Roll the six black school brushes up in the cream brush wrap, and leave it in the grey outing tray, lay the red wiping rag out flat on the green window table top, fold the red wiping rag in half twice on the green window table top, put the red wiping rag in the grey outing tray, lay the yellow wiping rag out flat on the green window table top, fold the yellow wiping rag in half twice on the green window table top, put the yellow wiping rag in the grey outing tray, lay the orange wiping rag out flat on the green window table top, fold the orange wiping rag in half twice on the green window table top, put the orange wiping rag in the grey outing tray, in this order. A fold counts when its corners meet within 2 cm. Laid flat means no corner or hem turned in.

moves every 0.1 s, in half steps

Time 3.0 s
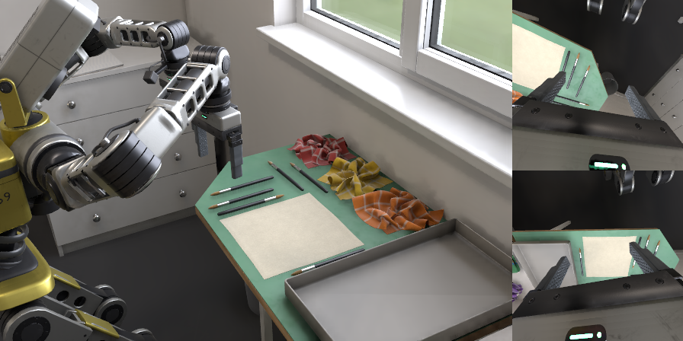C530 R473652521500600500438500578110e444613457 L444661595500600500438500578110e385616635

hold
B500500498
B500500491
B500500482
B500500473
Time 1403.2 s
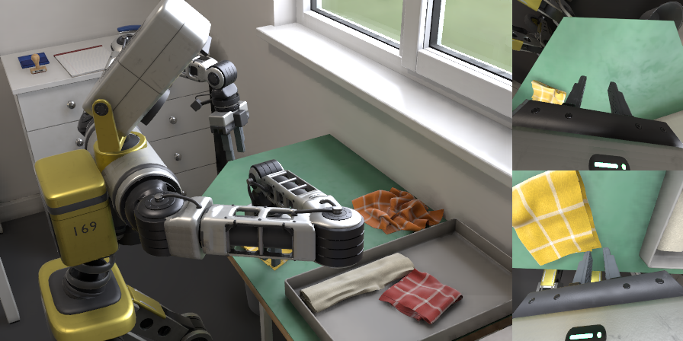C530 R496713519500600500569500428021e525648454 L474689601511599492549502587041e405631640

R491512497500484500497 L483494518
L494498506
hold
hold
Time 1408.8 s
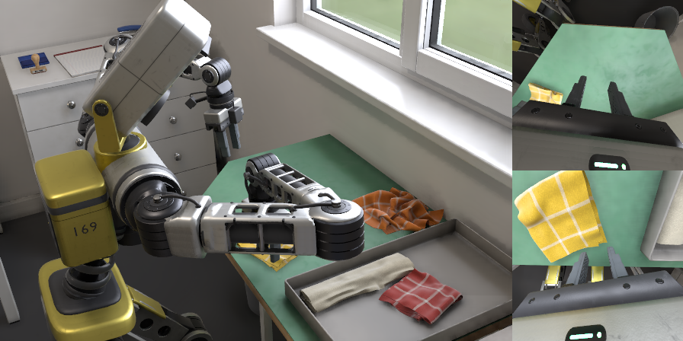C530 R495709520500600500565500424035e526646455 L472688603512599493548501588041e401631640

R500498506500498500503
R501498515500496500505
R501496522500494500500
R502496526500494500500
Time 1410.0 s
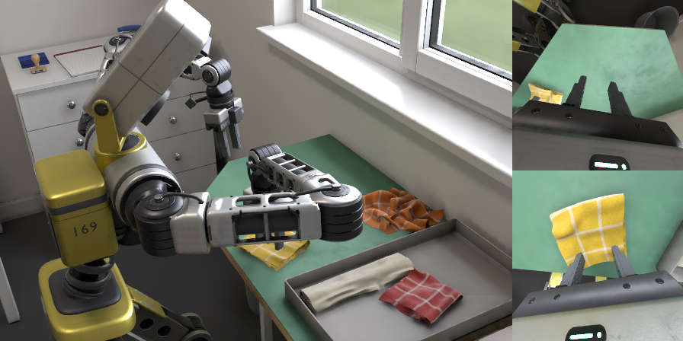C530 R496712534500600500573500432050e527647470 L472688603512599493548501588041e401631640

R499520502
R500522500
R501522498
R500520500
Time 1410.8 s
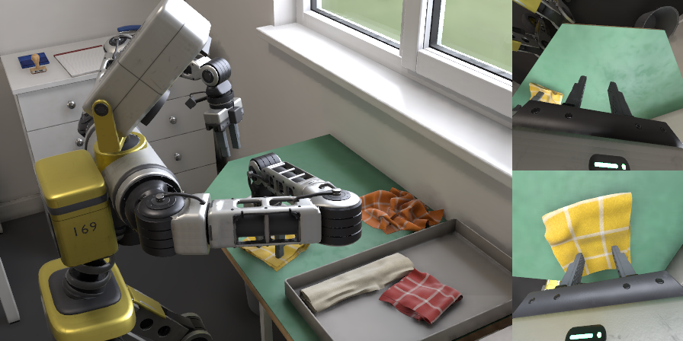C530 R496717534500600500574500432048e527650471 L472688603512599493548501588041e401631640

R496502501500504500500
R494502500500506500503
R492502499502508501500
R492502499502508501500
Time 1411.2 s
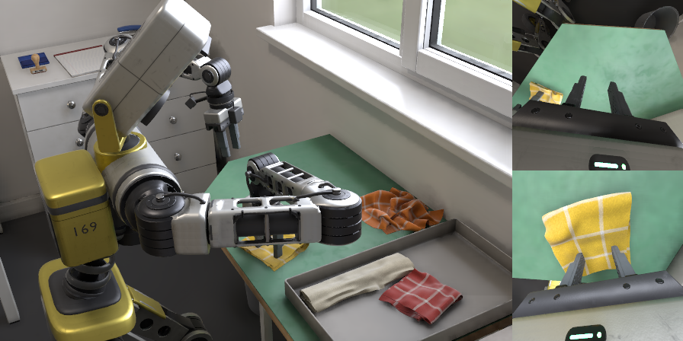C530 R495717535500600500571500429050e527651471 L472688603512599492548501588041e401631640

R490502499500510500500
R487502500499512502500
R487502500499514502500
R485502499500514500500
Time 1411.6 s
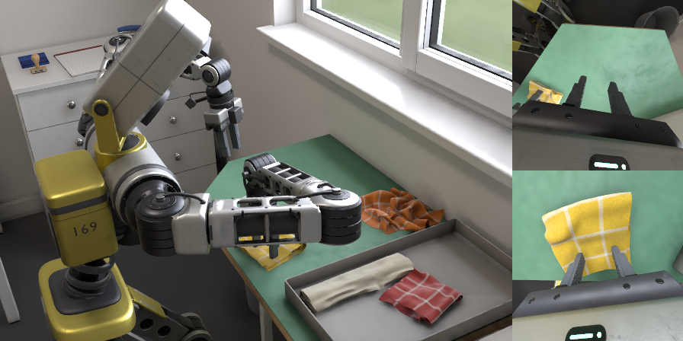C530 R493717535500600500565500424050e527651472 L472688603512599493548501588041e401631640

R485502499500514500500
R484502499500516500500
R484502499501516503500
R483502501501514503500
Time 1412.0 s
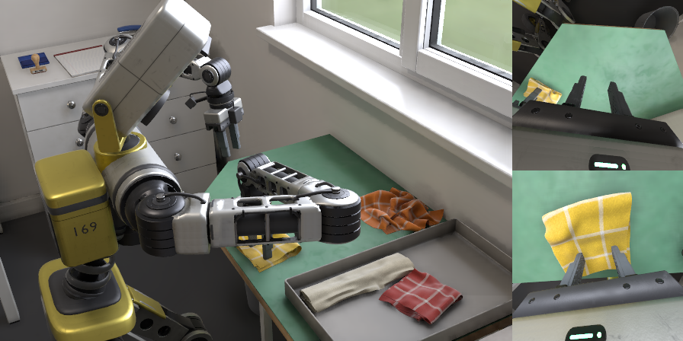C530 R490717534500600500556500417050e527652473 L472688603512599492548501588041e401631640

R483502501500514500500e501494511
R483502501500514500500e501494511
R481502500500514500500e499502510 Le499504502
R481502500499514502500
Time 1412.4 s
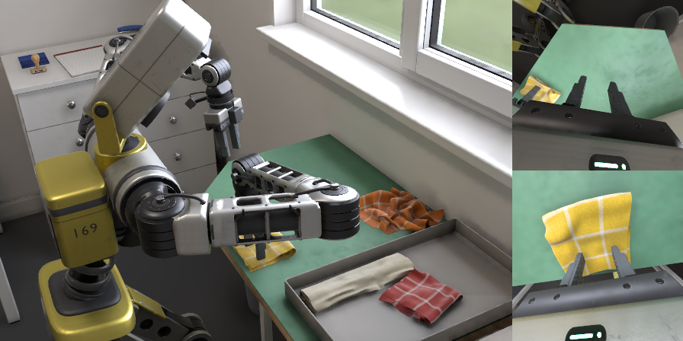C530 R486717534501600500548500412050e527651476 L472688603512599493548501588041e401632640

R483502501499512502500
R484502499502510501500
R484502499502508501500
R484502499500506500500
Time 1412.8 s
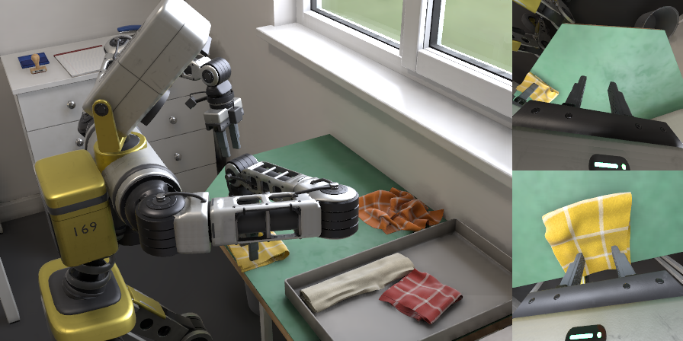C530 R483717534500600500541500409050e526652477 L472688603512599493548501588041e401631640

R485502501500504500500
R485502499
R487502500499502502500
R487502500
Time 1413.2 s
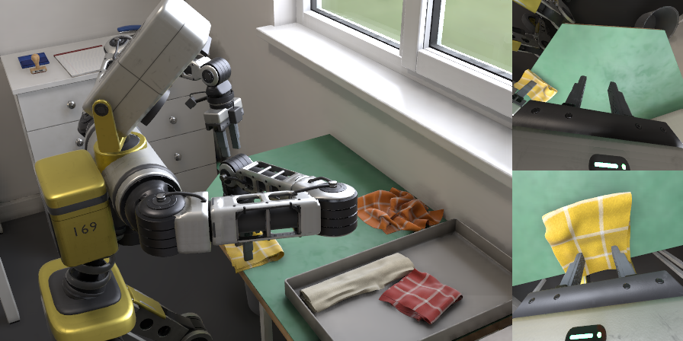C530 R480717534500600500539500408050e526652480 L472688603512599493548501588041e401631640

R489502501
R490502499
R492502499
R494502500
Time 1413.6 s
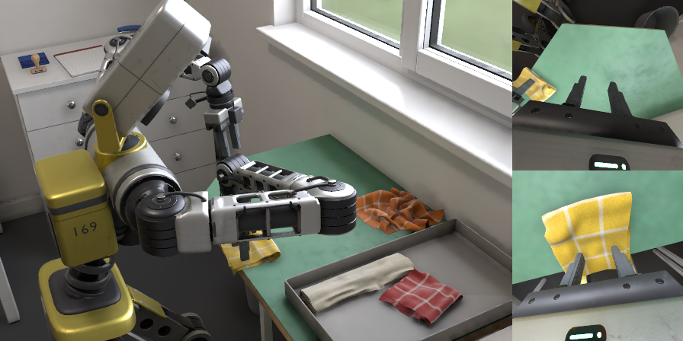C530 R478717534500600500538500408050e526652481 L472688603512599493548501588041e401631640

R494502500
R496500499
R498496499
R500490500
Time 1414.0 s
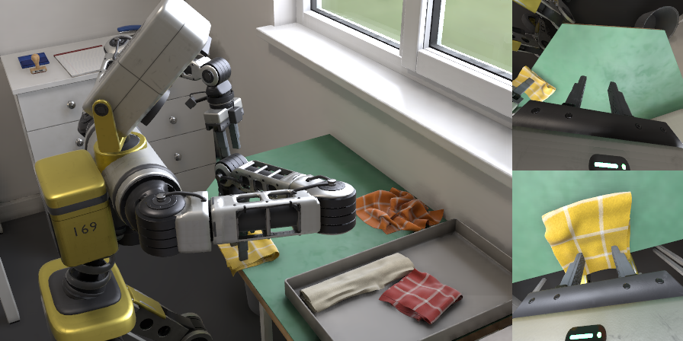C530 R478717534500600500538500408050e526652482 L472688603512599493548501588041e401631640

R500478500
R500470500
R500464500
R500460500
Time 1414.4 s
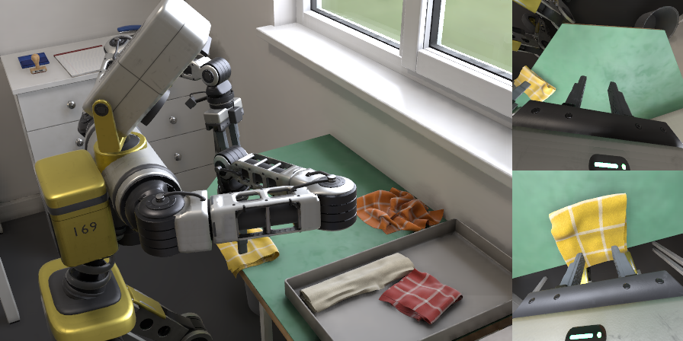C530 R478711534500600500538500408050e526649481 L472688603512599492548501588041e401631640

R500464500
R500472500
R500484500
R500494500
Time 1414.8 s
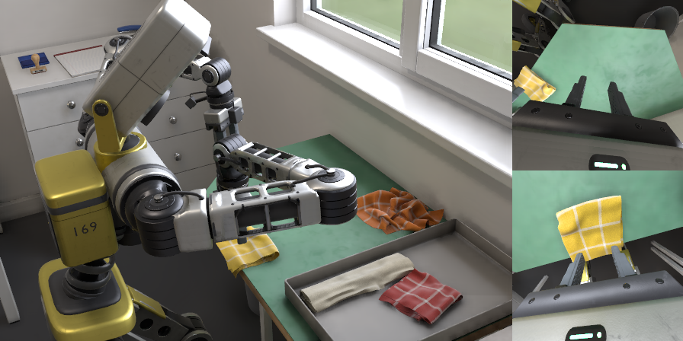C530 R478705534500600500539500408050e526646481 L472688603512599493548501588041e401631640

hold
hold
B496500500
B486500500
B471500499
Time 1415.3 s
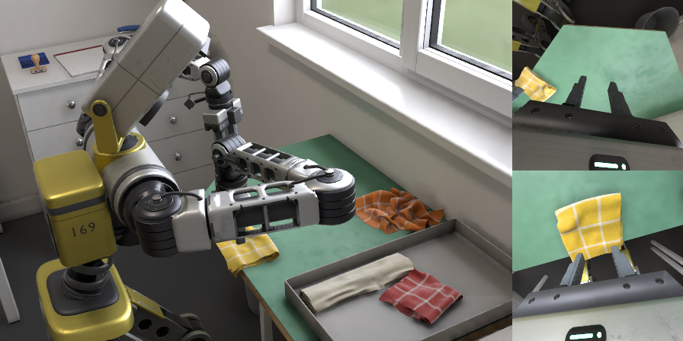C530 R476705533500600500538500408050e524646480 L470689602511599492548501588041e399631639

B456500499
B446500499
B441500499
B441500499
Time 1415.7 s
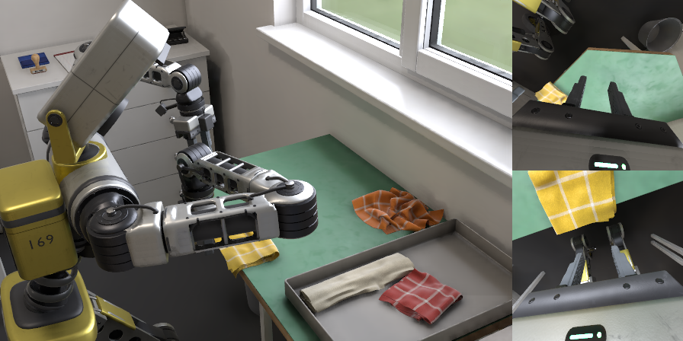C530 R457705523500600500538500408050e505646470 L451688592512599492548501588041e381631630

B446500499
B456500499
B470500500
B486500500
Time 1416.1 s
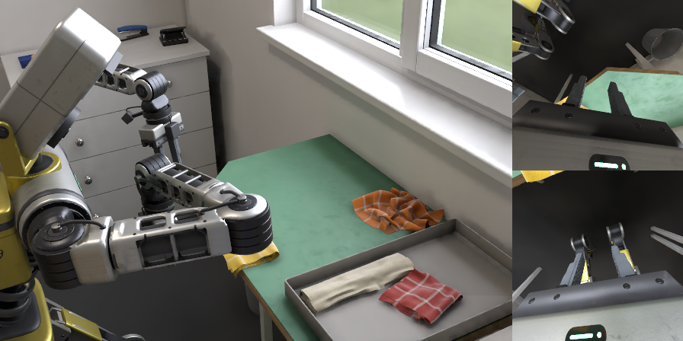C530 R439705514500600500538500408050e487646461 L434688583512599493548501588041e364631621

hold
hold
hold
hold
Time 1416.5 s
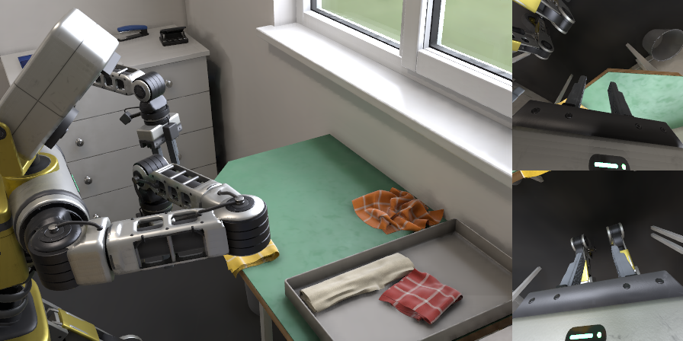C530 R439705514500600500538500408050e487646461 L434688583512599492548501588041e363631621

hold
R504500499508504501500
R509502499516506501500
R513502498518506502500
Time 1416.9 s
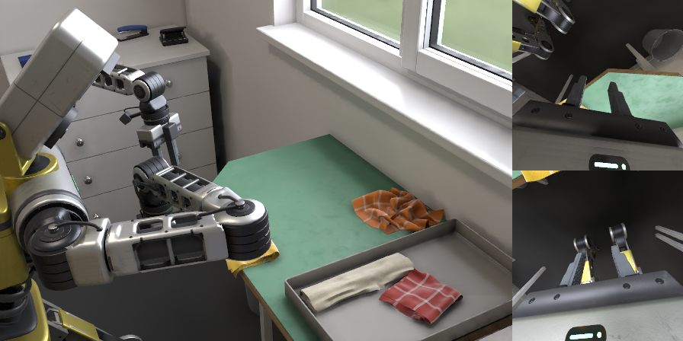C530 R440705514499600505536505407050e487647457 L434688583512599492548501588041e363631621

R515502501518508502500
R515502501520508503500
R517502499520508503500
R519504500518508502500
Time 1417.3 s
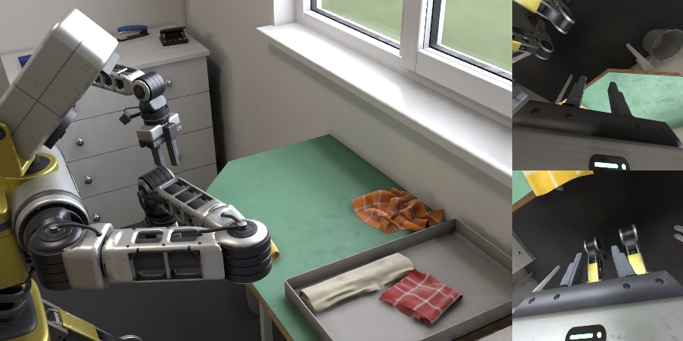C530 R443706514498598520530519407050e488649446 L434688583512599492548501588041e363631621

R519504500518508502500
R521504501518506502500
R522504499518506502500
R523506501518508502500
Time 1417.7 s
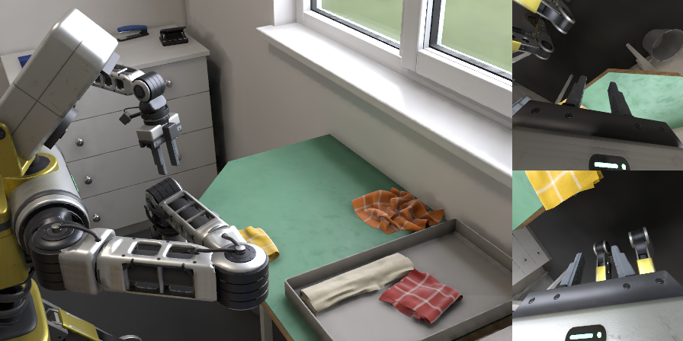C530 R447707514498594533525532409050e486653435 L434688583512599492548501588041e363631621

R523508501518508502500
R525508502518508502500
R525508502520508503500
R525508502520508503500
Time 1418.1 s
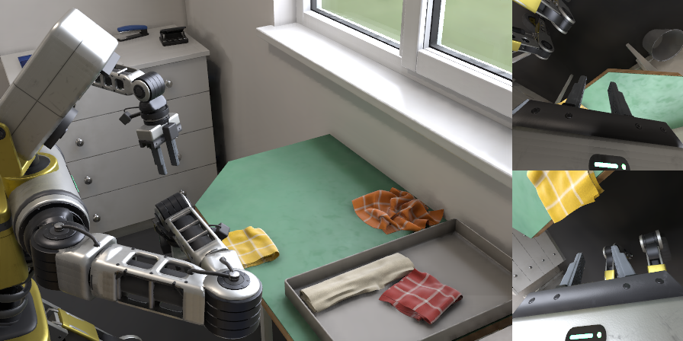C530 R453708515499589546519545413050e483657424 L434688583512599492548501588041e363631621

R525508502518508502500
R527508503519508500500
R526510505519508500500
R526512505518508502500
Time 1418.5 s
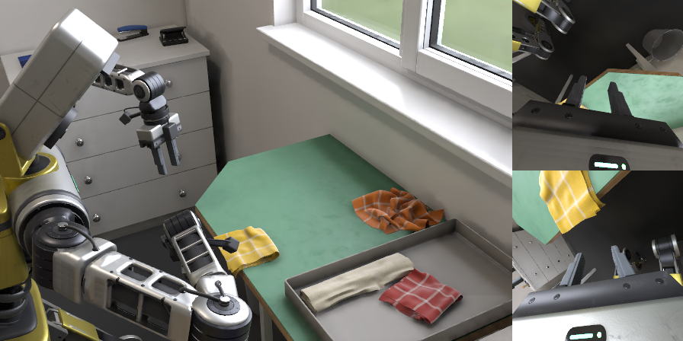C530 R458710515501582558514557419050e479660415 L434688583512599492548501588041e363631621

R526512505520508503500
R523510506520506503500
R521510505518506502500
R521512505518508502500
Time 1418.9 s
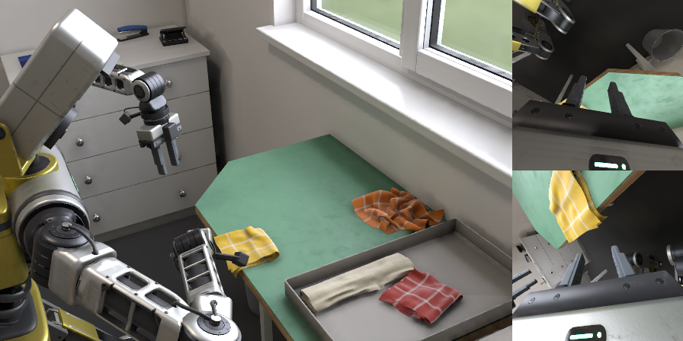C530 R463712517502573569509568427050e475663409 L434688583512599492548501588041e363631621

R521512505520508503500
R521512507520508503500e487508483
R519510506518508502500
R519510506518508502500
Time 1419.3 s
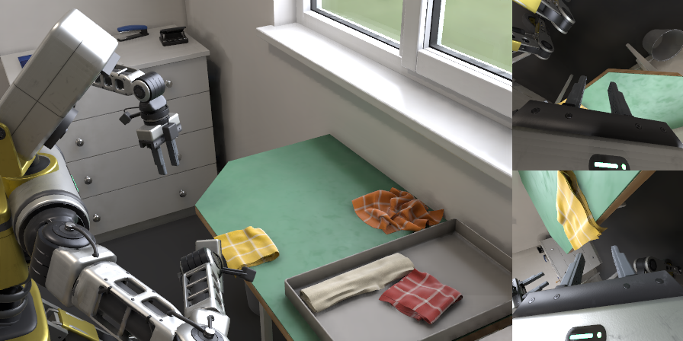C530 R467715518505562578503578437050e472665405 L434688583512599492548501588041e363632621

R517510506518508502500
R515510505519508500500
R513510506521508501500
R513510505520508503500
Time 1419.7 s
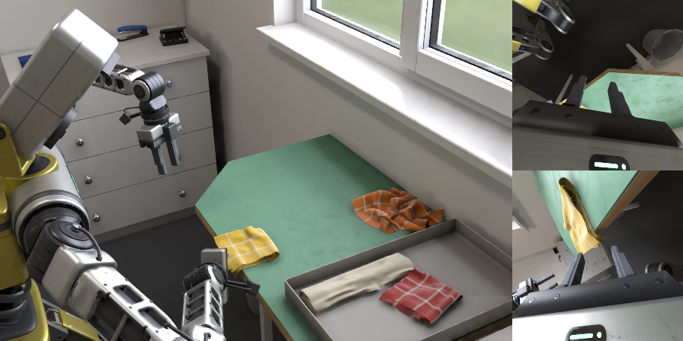C530 R471717519509551586499586449050e468671403 L434688583512599492548501588041e363632621

R511508504518508502500e468544487
R509506505518508502500e464550488
R507506504518508502500e463548490
R506504502e476530496
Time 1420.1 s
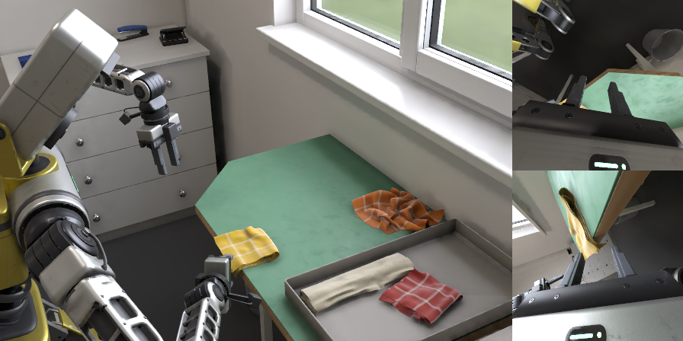C530 R473719520513539591495592462050e461680400 L434688583512599492548501588041e363632621

hold
hold
hold
R503502510
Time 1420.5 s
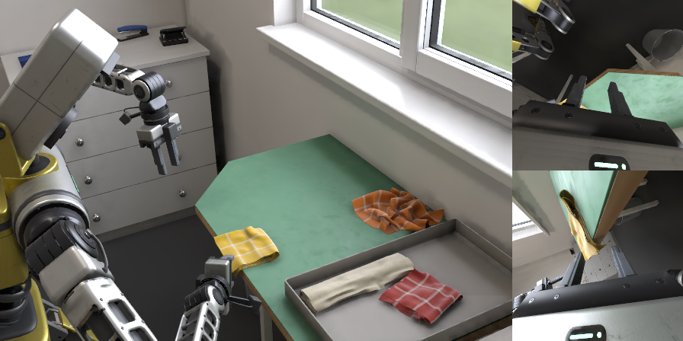C530 R473719520514538592494593463050e460681400 L434688583512599492548501588041e363631621

R504504520500500500503
R506504525
R506502525
R505500523e504520520
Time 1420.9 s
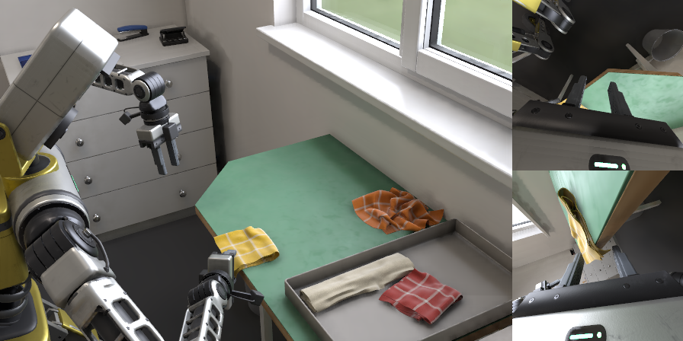C530 R474720526514538592495593463053e462684404 L434688583512599492548501588041e363631621

R504500520500500500497e499520515
R502498513e499514510
R502498507500500500494e499508504
R502496501e496504499
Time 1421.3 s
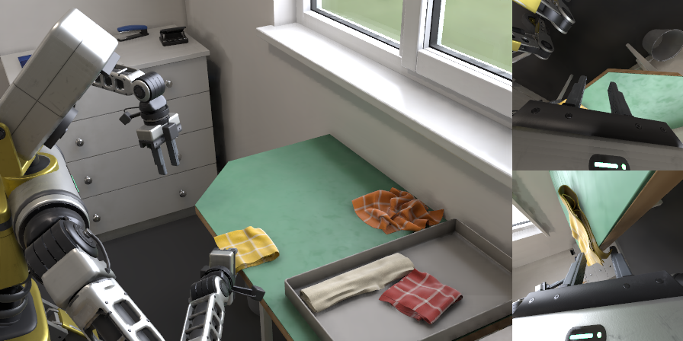C530 R475719528514538592494593463044e462688407 L434688583512599492548501588041e363631621

R501496498500500500493e495502496
R498494495e494502494
R496494494500500500493
R496494494
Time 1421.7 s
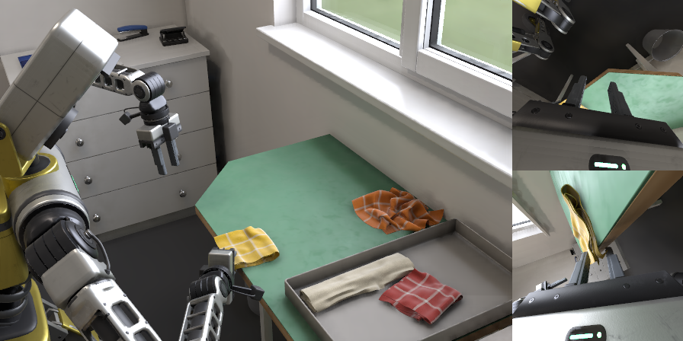C530 R474718527514538592495593463030e461688406 L434688583512599492548501588041e363632621

R495494496502500501494
R495494496e489506494
R497496497e489508496
R497498497
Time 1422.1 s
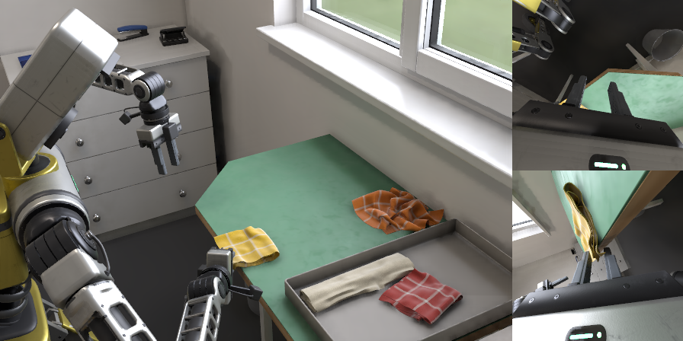C530 R473717526514537592494593463024e459689405 L434688583512599492548501588041e363631621

hold
hold
hold
R501500498500500500495
R499502496500500500490
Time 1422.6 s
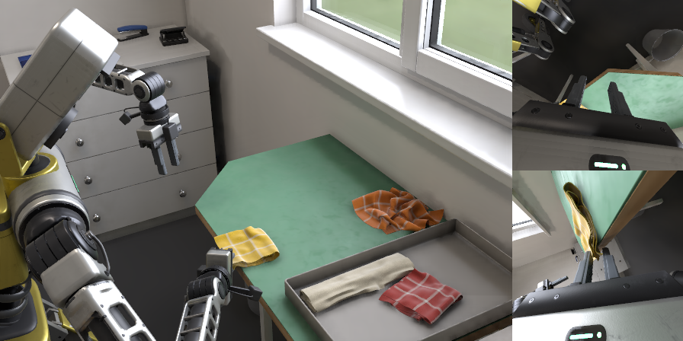C530 R473717526514537592494593463014e459688404 L434688583512599492548501588041e363631621

R499502496e491506497
R499502496500500500495e489510496
R498502495
hold
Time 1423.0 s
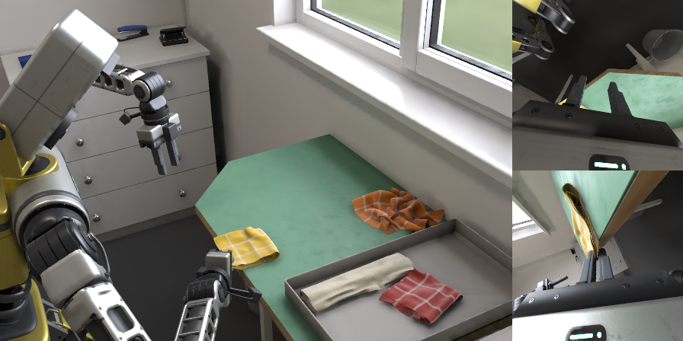C530 R473717525514537592494593463007e457689403 L434688583512599492548501588041e363632621

R499502497
hold
R501502498500500500495
hold
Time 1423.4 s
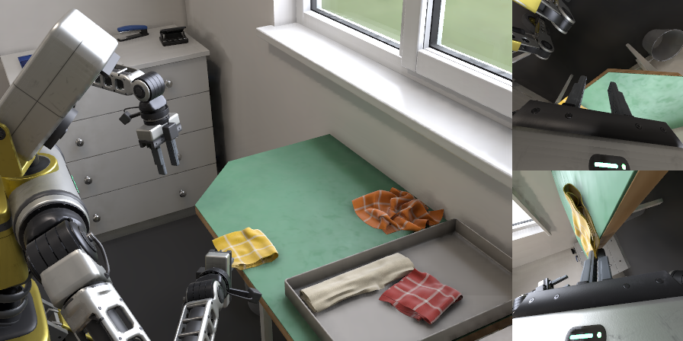C530 R473717525514537592495593464004e457689403 L434688583512599492548501588041e363632621

hold
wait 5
R501498498
R502490501496500501500
R502484501493500502500
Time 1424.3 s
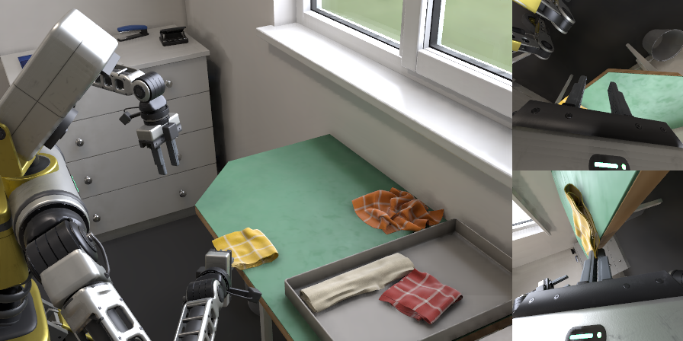C530 R473716525514538592494593463004e457689403 L434688583512599492548501588041e363632621

R501480503493500502500
R502474505492500504500
R504470508490500505500
R505468510485500507500
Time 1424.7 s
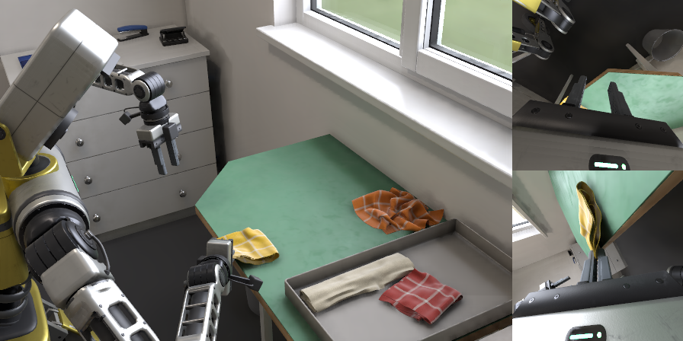C530 R473711526513544589492590457004e461686405 L434688583512599492548501588041e363632621

R507464511482500509500
R506462513480500508500
R506462513480500508500
R507460511480500510500
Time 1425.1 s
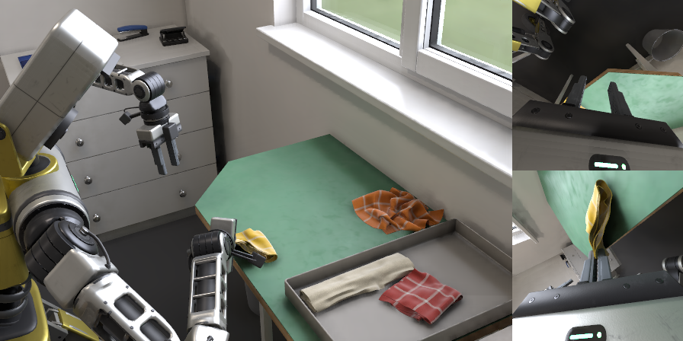C530 R475703528510556582487583445004e468684412 L434688583512599492548501588041e363632621

R508460509480500510500
R509460510480500510500
R509458510478500509500
R509458511478500509500
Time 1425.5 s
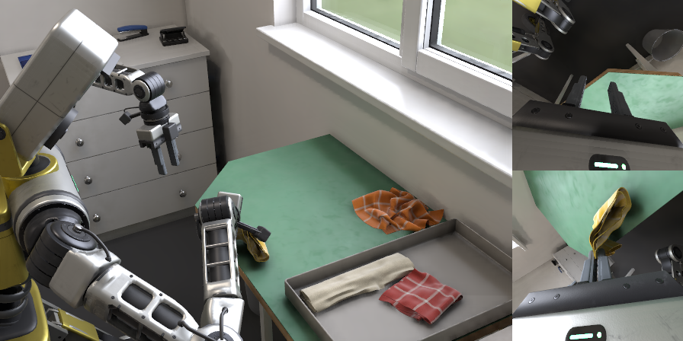C530 R477695530505569572481572433004e476679422 L434688583512599493548501588041e363632621

R509458511478500507500
R511460510480500508500
R511460510480500508500
R511460510480500508500
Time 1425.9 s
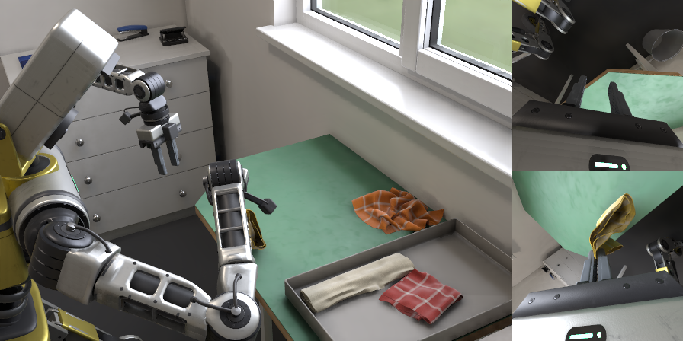C530 R479686532501579561477560423004e483672433 L434688583512599493548501588041e363632621

R511460510480500508500
R511462510482500509500
R511462510482500509500
R511462510483500507500
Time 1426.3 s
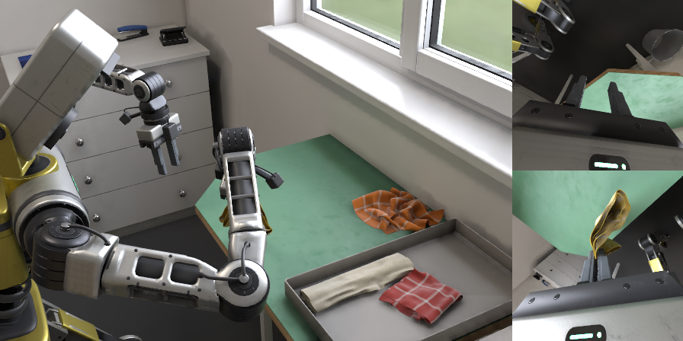C530 R481678534495587550474547416004e486664444 L434688583512599493548501588041e363632621

R509464510483500507500
R510468508485500506500
R510472508488500504500
R510476508490500505500
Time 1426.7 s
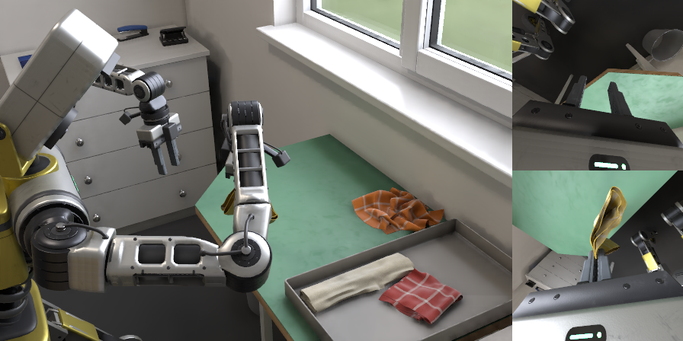C530 R483671536491591540472536411004e487657452 L434688583512599493548501588041e363632621

R509480505492502504500
R507482504495500502500
R505484504495500502500
R503490503
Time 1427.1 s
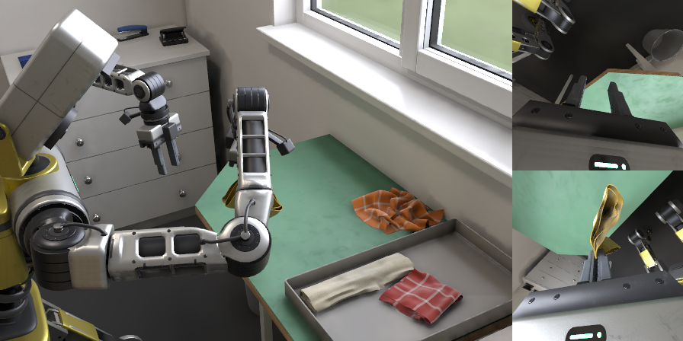C530 R485666537489593535471531410004e487653456 L434688583512599492548501588041e363632621

hold
hold
hold
hold
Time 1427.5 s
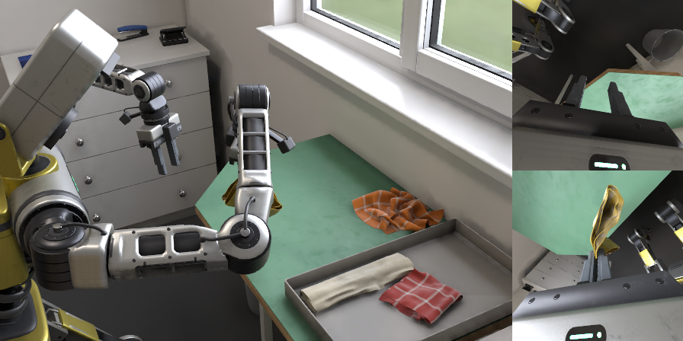C530 R485666537489593535471531409004e487653457 L434688583512599492548501588041e363632621

hold
hold
hold
hold
B501500500
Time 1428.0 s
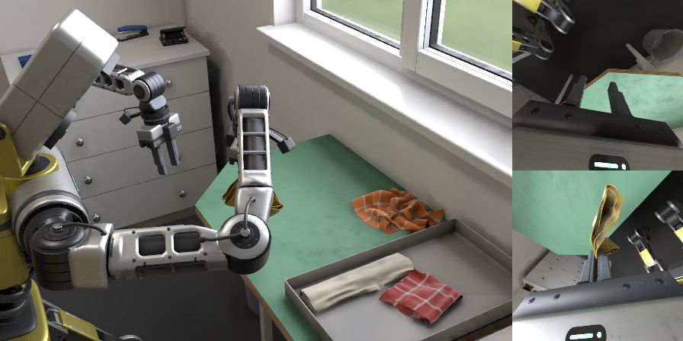C530 R485666537489593535471531409004e487653457 L434688583512599492548501588041e363632621

B509500500
B522500500
B533500500
B535500500
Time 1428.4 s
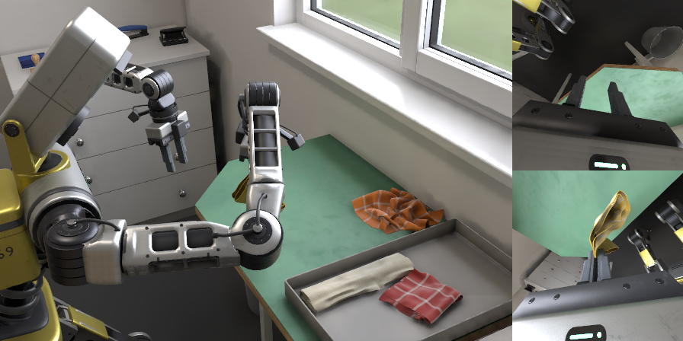C530 R492666541489593535471531409004e494653460 L441688587512599493548501588041e370632624

B524500500
hold
hold
hold
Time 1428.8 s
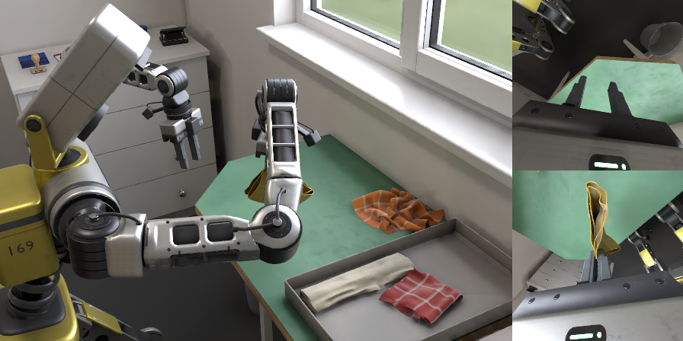C530 R497666544489593535471531409004e500653463 L446688589512599492548501588041e376632627

hold
hold
hold
hold
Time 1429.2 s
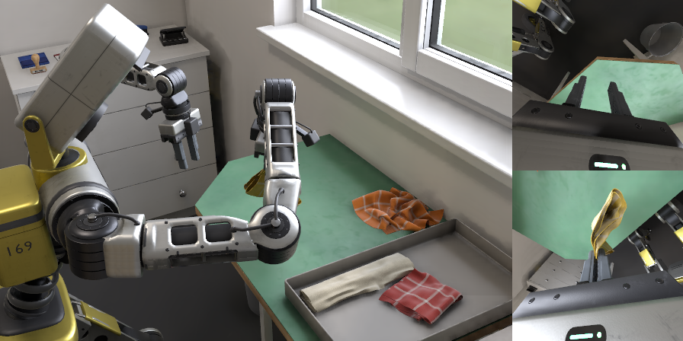C530 R497666544489593535471531409004e500653463 L446688589512599492548501588041e375632627

hold
hold
hold
hold
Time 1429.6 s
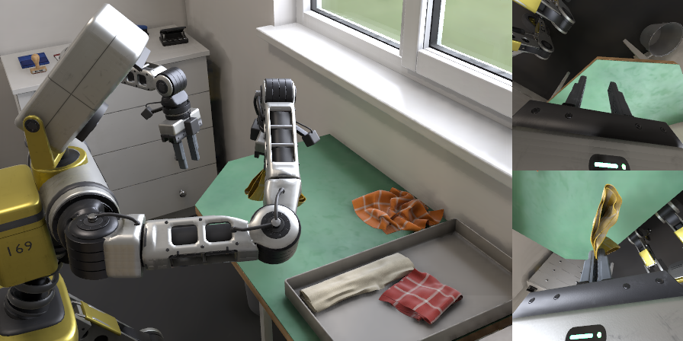C530 R497666544489593535471531409004e500653463 L446688589512599492548501588041e376632627

hold
hold
hold
hold
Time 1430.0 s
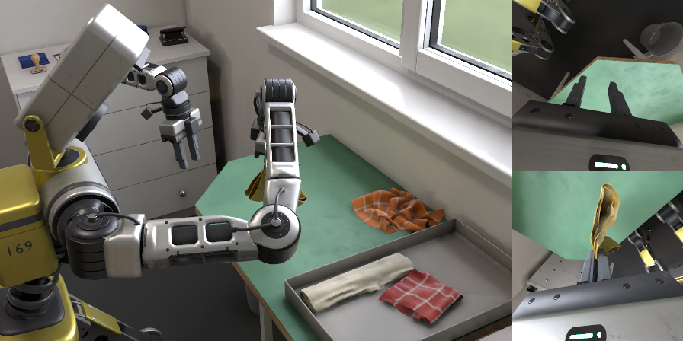C530 R497666544489593535471531409004e500653463 L446688589512599492548501588041e376632627

hold
R515498486497508501500e501488484 Le500500500
R530498474495514502500e503478472
R537496466495518502500e501482466
